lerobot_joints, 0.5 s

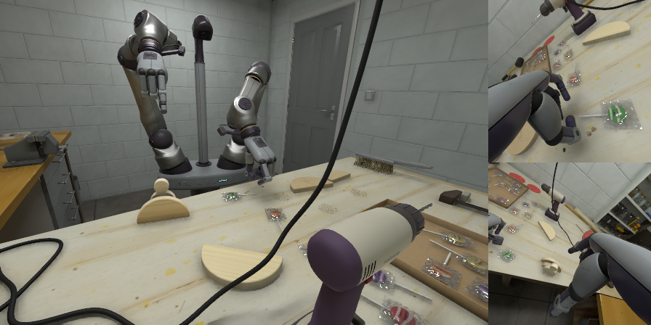R joints -33 10 92 -40 60 42, 491 -163 276, 0 0 -100, 100 0 0, 72, tips 17 -12 136, 28 115 137, 5 37 99, -11 30 88. L joints -24 32 111 -77 42 100, 573 108 43, -1 0 -100, -94 -34 1, 12, tips 17 -26 114, 25 -73 114, 6 -37 99, -11 -31 88. Camera 1164 -113 327, -91 27 -32, 28 96 2
{"right_j1.pos": -33.1, "right_j2.pos": 9.8, "right_j3.pos": 92.2, "right_j4.pos": -40.3, "right_j5.pos": 59.8, "right_j6.pos": 41.5, "right_grip.pos": 68, "right_thumb_x.pos": 16.6, "right_thumb_y.pos": -12.5, "right_thumb_z.pos": 135.6, "right_index_x.pos": 28.4, "right_index_y.pos": 114.7, "right_index_z.pos": 137.3, "right_middle_x.pos": 5.5, "right_middle_y.pos": 36.6, "right_middle_z.pos": 99.0, "right_ring_x.pos": -10.9, "right_ring_y.pos": 30.5, "right_ring_z.pos": 88.4, "left_j1.pos": -24.4, "left_j2.pos": 32.3, "left_j3.pos": 111.1, "left_j4.pos": -76.7, "left_j5.pos": 42.4, "left_j6.pos": 100.3, "left_grip.pos": 12, "left_thumb_x.pos": 17.3, "left_thumb_y.pos": -26.4, "left_thumb_z.pos": 114.1, "left_index_x.pos": 25.1, "left_index_y.pos": -73.3, "left_index_z.pos": 114.4, "left_middle_x.pos": 5.5, "left_middle_y.pos": -36.9, "left_middle_z.pos": 98.9, "left_ring_x.pos": -10.9, "left_ring_y.pos": -31.2, "left_ring_z.pos": 88.3}

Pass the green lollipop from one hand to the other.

{"right_j1.pos": -33.0, "right_j2.pos": 9.8, "right_j3.pos": 92.2, "right_j4.pos": -40.2, "right_j5.pos": 59.8, "right_j6.pos": 41.4, "right_grip.pos": 68, "right_thumb_x.pos": 16.4, "right_thumb_y.pos": -12.1, "right_thumb_z.pos": 135.7, "right_index_x.pos": 28.4, "right_index_y.pos": 114.7, "right_index_z.pos": 137.3, "right_middle_x.pos": 5.5, "right_middle_y.pos": 36.5, "right_middle_z.pos": 98.8, "right_ring_x.pos": -11.0, "right_ring_y.pos": 30.4, "right_ring_z.pos": 88.2, "left_j1.pos": -23.2, "left_j2.pos": 34.0, "left_j3.pos": 112.4, "left_j4.pos": -81.4, "left_j5.pos": 40.8, "left_j6.pos": 105.4, "left_grip.pos": 5, "left_thumb_x.pos": 17.2, "left_thumb_y.pos": -31.4, "left_thumb_z.pos": 112.3, "left_index_x.pos": 24.9, "left_index_y.pos": -67.4, "left_index_z.pos": 113.3, "left_middle_x.pos": 5.5, "left_middle_y.pos": -36.4, "left_middle_z.pos": 97.9, "left_ring_x.pos": -11.0, "left_ring_y.pos": -30.7, "left_ring_z.pos": 87.2}
